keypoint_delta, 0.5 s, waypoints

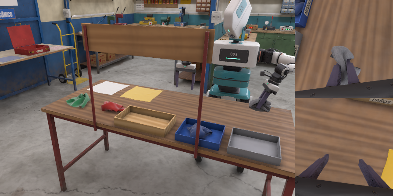R 265 570 1559, 0 100 0, -90 0 43, 102. L 705 623 1343, -35 93 6, 17 0 99, 16. Base. Camera 1523, 0 39 92, 100 0 0

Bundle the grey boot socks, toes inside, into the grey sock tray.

R500500500 L496490485491498488497498497 B500500500
